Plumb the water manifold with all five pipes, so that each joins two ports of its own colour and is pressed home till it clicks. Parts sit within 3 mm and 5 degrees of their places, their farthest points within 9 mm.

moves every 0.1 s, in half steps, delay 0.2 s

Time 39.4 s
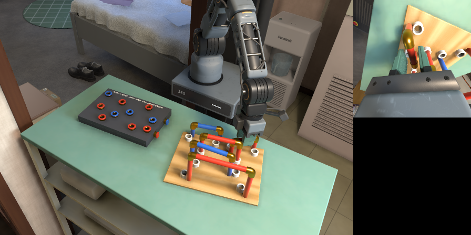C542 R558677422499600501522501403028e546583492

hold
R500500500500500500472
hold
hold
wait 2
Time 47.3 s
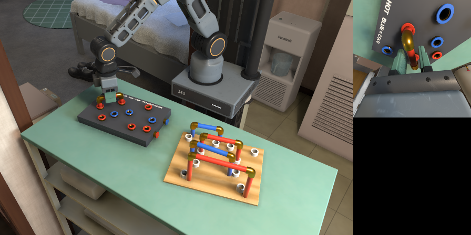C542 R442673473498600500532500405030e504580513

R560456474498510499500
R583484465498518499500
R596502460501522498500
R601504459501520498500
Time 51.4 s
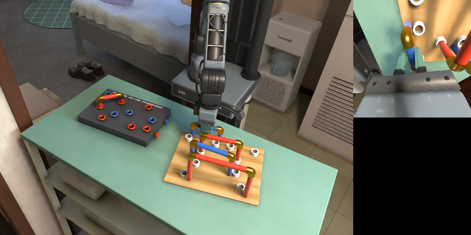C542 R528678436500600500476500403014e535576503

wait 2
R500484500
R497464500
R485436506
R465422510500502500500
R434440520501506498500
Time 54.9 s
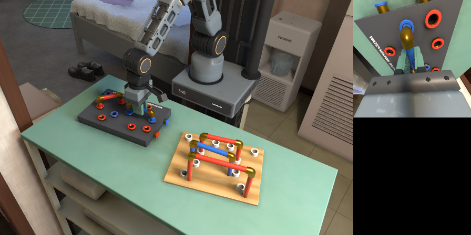C542 R471675456499600498457498410014e516577509

hold
R499502502500498500500
hold
hold
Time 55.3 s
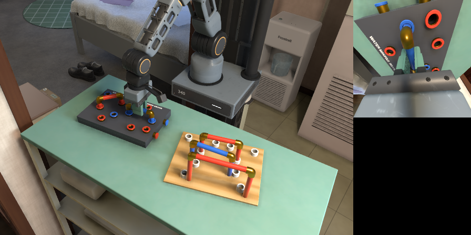C542 R471675455499600499457498410014e516577509

hold
hold
hold
R499498502
hold
hold
R499498502500498500516
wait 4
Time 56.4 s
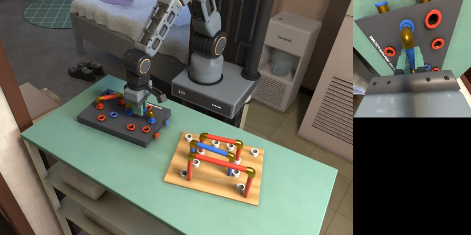C542 R471675455499600499457498410014e516577509

R500500500
hold
hold
R500498500
R500484500
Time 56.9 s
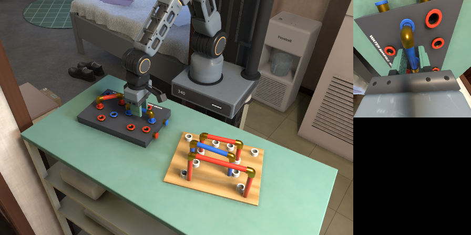C542 R471675456499600499457498410030e516577509

R503468497
R515446489
R532434474500500500508
R555448455
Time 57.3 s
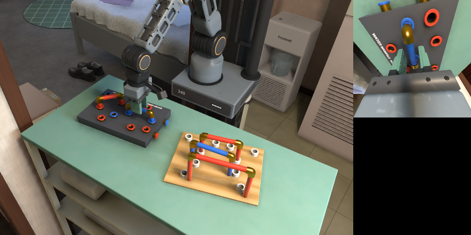C542 R471671455499600499457498410030e517576510

R573476441
R582494433501500498500
R585498432
R586498431
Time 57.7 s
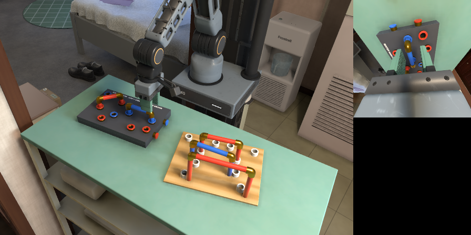C542 R483662445499600499457499410038e522574511

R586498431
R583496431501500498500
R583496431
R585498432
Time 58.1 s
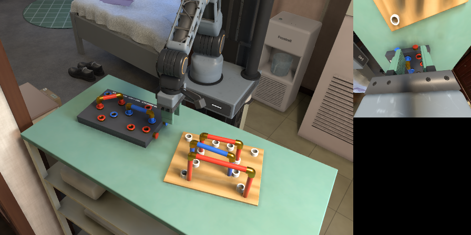C542 R500661431499600500457499410038e526576505

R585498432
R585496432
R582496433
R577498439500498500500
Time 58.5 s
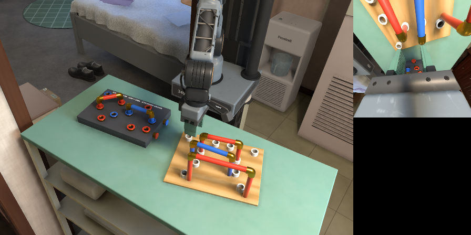C542 R517661416499600500457500410038e530580496

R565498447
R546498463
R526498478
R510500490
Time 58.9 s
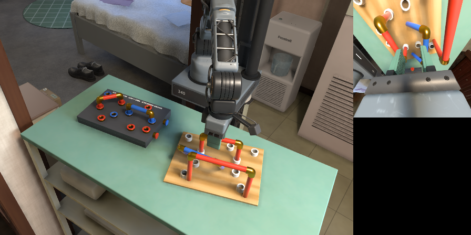C542 R532660404499600501458500409038e536587486

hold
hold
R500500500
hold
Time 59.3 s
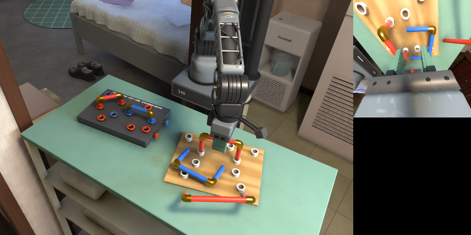C542 R534660402499600500458500409038e537589484

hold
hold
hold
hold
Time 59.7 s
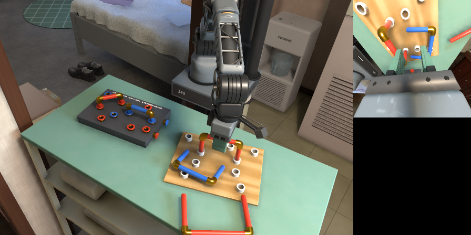C542 R535660402499600500458500409038e537589484

R497502500501500498500
R491508495504502498500
R479518488510504498500
R465532479518506494500
R453544472522508492500
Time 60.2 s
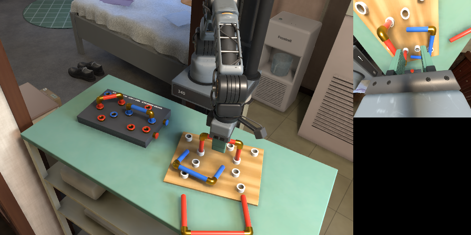C542 R533661401500600502457502410038e536591481

R447550467523508491500
R447550467520508488500
R455542473515506489500
R467530480509504492500
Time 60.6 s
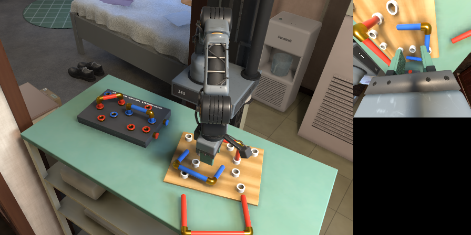C542 R524670395507598517453518414038e530608468

R483514489
hold
hold
hold
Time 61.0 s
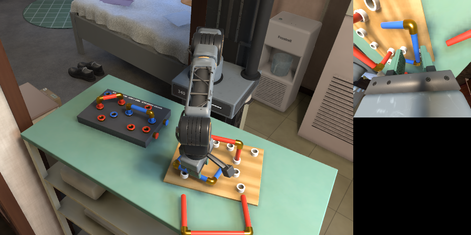C542 R518675392512597523452526416038e526618463

R498512499500500500488
R498524499
R498530499
R500528500
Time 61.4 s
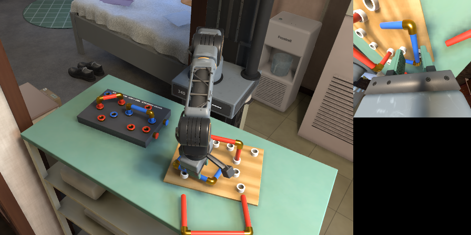C542 R518676392512597523452526416038e526618463

R502526501
R502522504
R502518504
R502514504
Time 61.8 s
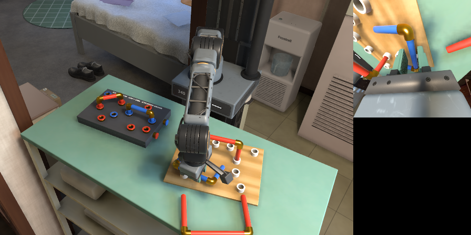C542 R518682392512597523452526416026e526620463

hold
hold
R500500500
R500500500500500500474
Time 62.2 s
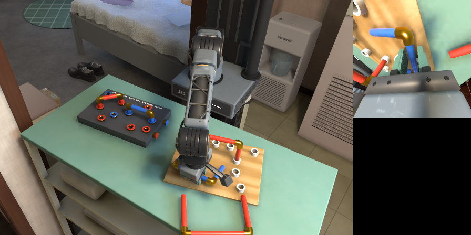C542 R518685392512597523452526416026e526620463

hold
hold
hold
hold
hold
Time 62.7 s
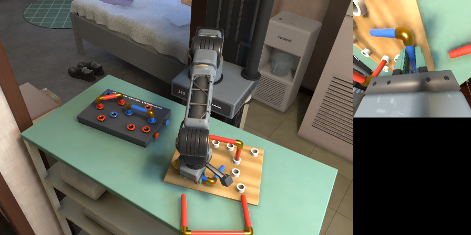C542 R518685392512597523452526416015e526620463

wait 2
R500488500
R500472500
R500452500
R500442500
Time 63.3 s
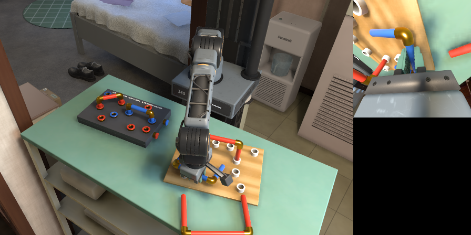C542 R518683392512597523452526416014e526619463

R500450500
R499466502
R492468506496502499500
R486456514490502497500
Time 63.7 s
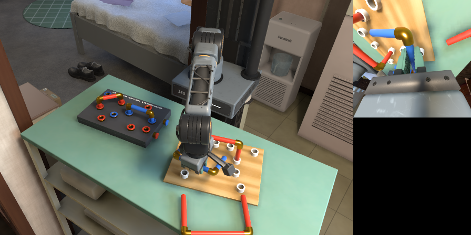C542 R518673392512597523452526416014e527616464

R474434525481504495500
R465422533474506494500
R460420539468508494500
R458430541467508496500
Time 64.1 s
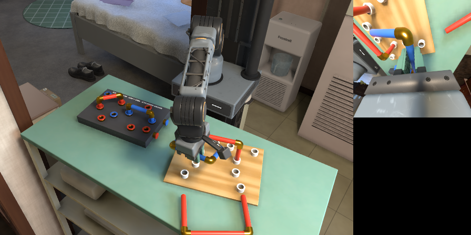C542 R514661397515598510450516415014e525600474

R457442540467508499500
R456452541467510502500
R454462543468512504500
R454468543468514504500
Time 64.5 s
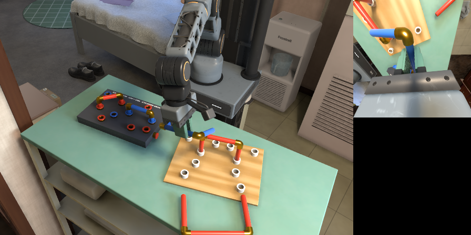C542 R505648405516598485445496417014e523584492

R451474543469514506500
R451478543470516509500
R451484543473518511500
R451486543474518512500
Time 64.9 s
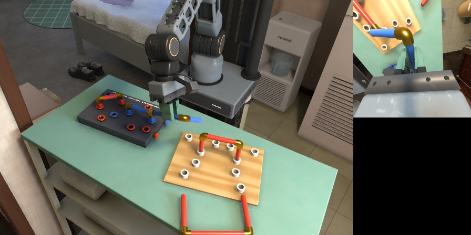C542 R495643415509592462438475426014e525575508

R451486543474518515500
R453486544474518515500
R453488544476518516500
R450490544479520519500
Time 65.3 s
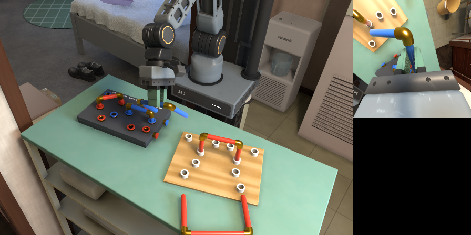C542 R486640424494583445432456441014e529571520

R450488544481520520500
R453488544481520520500
R453488544482522522500
R452490546484522523500
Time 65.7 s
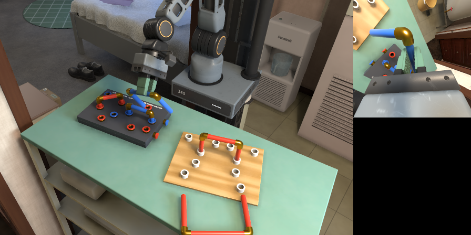C542 R477638432477573436433441456014e532570527

R453492544487522523500
R454494543489522522500
R462498536493518518500
R474500525497512513500
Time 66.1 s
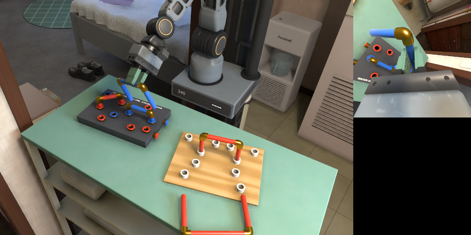C542 R466636442454559434439425475014e537569535

R483502517497508510500
R484502516498508509500
R483500517496508507500
R482502519498508509500
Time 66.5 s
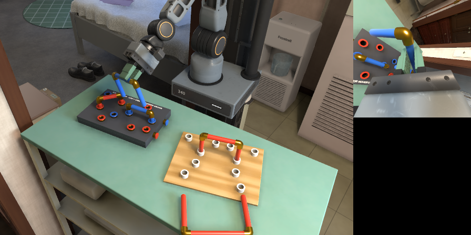C542 R462636447444553436444419482014e537569536

R470508530500514513500
R459514544500522518500
R450528554505528519500
R448540556509528520500
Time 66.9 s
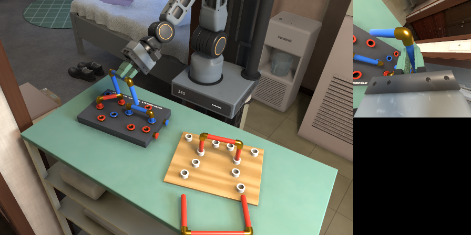C542 R456637453434547442450414488014e537569535

R450556554514528517500
R454566553518526515500
R463566545518522510500
R473554532516516506500
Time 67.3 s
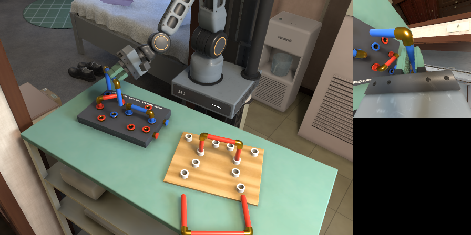C542 R447646463420543458458410489014e533569531

R486532517
R495512506504504501500
hold
R500500500500500500500
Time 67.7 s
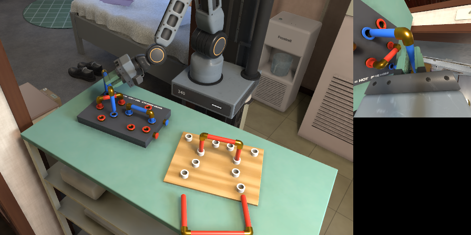C542 R443655468415543470460410485014e526571524

R500500500
hold
hold
R500506500
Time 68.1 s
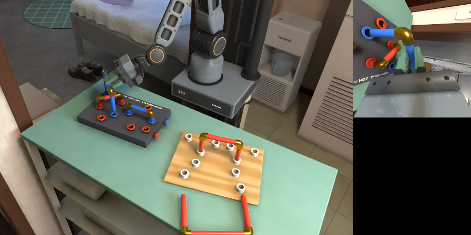C542 R443655469415543470460410485014e525571523

R499516502500502500500
R499522502
R498524499500502500500
R500524500
R500524500
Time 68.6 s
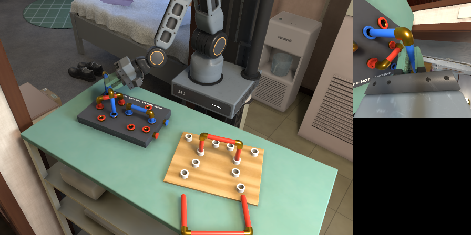C542 R442659469415543471460410485014e523572521

R500522500
R500520500
hold
R500504500
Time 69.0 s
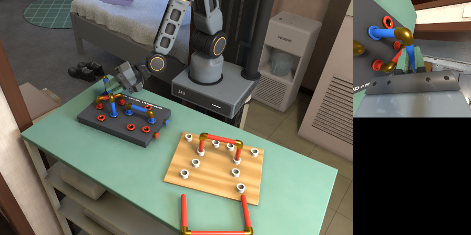C542 R442663469414543471460410485014e520573517

hold
hold
R500500500500500500510
R500500500500500500509
hold
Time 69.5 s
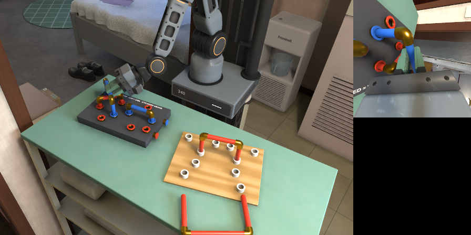C542 R442665469414543471460410485014e519573517

hold
R502498501
R507496504
R516492506
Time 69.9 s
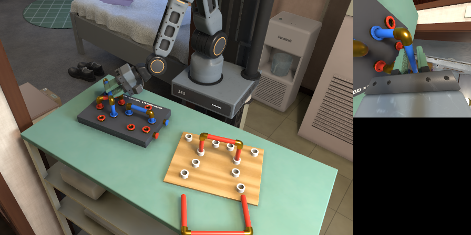C542 R442664469414543471460410485023e519573517

R521490507
R519490505500500500515
R510488503495498496500
R501484498492496491500
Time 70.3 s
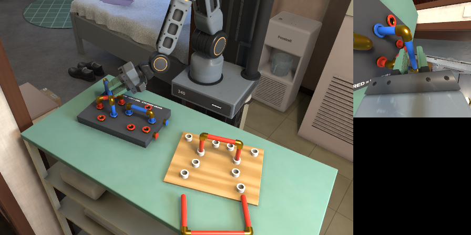C542 R445663470414543471460410485023e522572519

R497478495488494483500
R498474490486490473500
R498476490487488469500
R496482492493488468500
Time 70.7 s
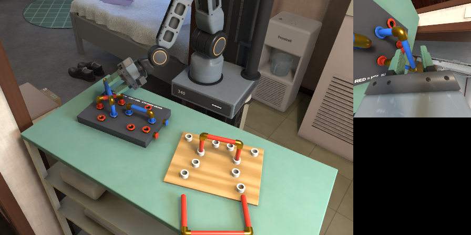C542 R446659469421550464450414490038e527570525

R498490493497490472500
R498494496501494477500
R497498500504498483500
R498498499504498483500
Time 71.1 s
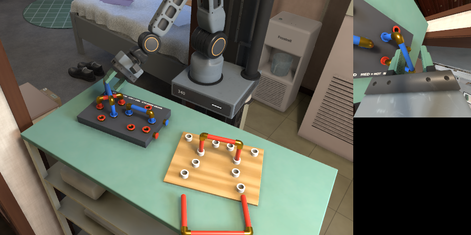C542 R446656468434562457436424489038e529570529

R500494490500494484500
R500494490500494484500
R499496494504494483500
R497498500506496484500
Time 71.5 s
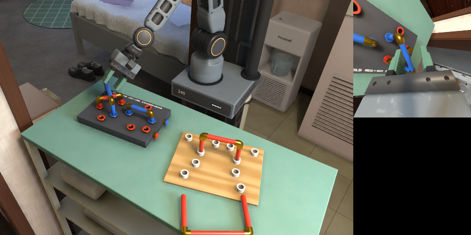C542 R445655467443570456428432486038e529570529

R500498500508496481500
R500496497512494473500
R498494496517494470500
R498496496519496471500
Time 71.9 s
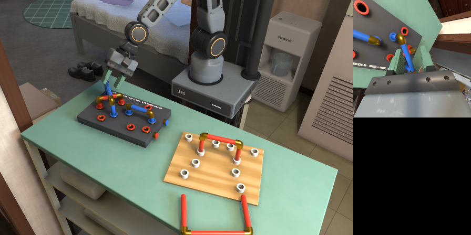C542 R445655466455579458420444481038e527570528

R500498497520496473500
R498498499523496472500
R497500500526496475500
R500504500528498476500
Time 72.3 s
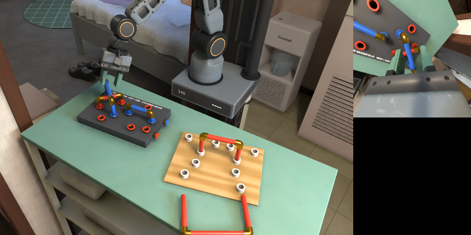C542 R445654466474591468411465472038e522571525

R500508500529500477500
R500510500529500477500
R499512502525500482500
R499512502521502487500
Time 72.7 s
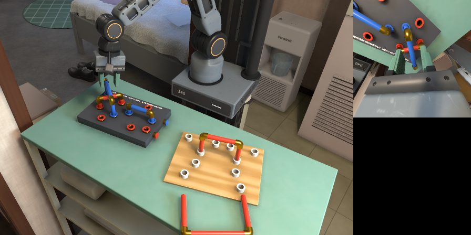C542 R445655466491599487407487467038e515574519

R500508500514502493500
R500504500505500497500
hold
hold
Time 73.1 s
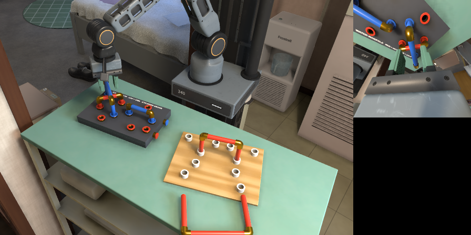C542 R444657466500600500406500467038e509578514

hold
R498506506
R494514516500500500490
R489526529
R488534537
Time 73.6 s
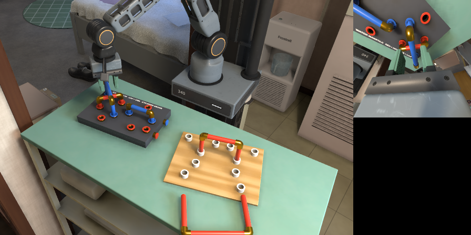C542 R444657467500600500406500466038e508578514

R491538526
R495536512
R499528502
R499518502
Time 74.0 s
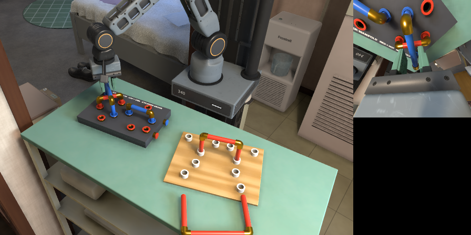C542 R442664473500600500406500466028e506579515

hold
R500502500
hold
R501500498500500500472
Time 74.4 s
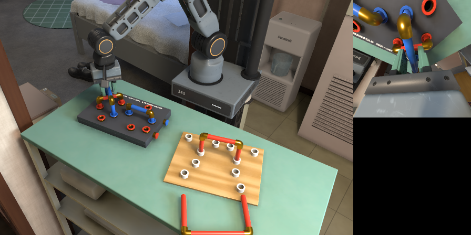C542 R442668473500600500406500466028e505579514

hold
hold
hold
hold
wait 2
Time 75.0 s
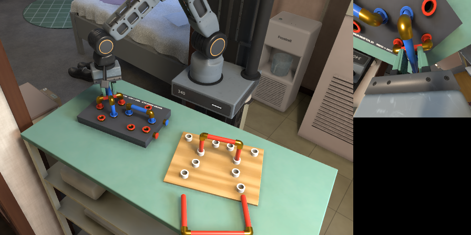C542 R442668473500600500406500466017e506579514

hold
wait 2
R500514500
R500526500
R499538502
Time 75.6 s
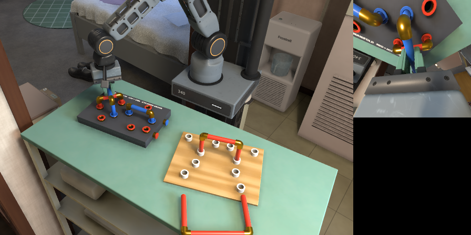C542 R442668473500600500406500466014e505579514

R499550502
R500552500501500498500
hold
R494504498501500498500
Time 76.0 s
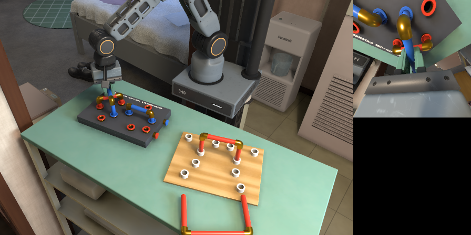C542 R442668473498600499406498467014e505579514

R495504496
hold
hold
hold
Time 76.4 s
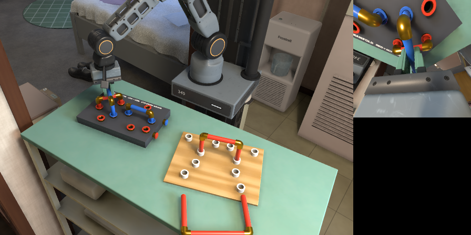C542 R442668473499600500406499466014e505580514

R498502499
hold
hold
hold
R498500499
R498498499
hold
hold
R498498499499502502516
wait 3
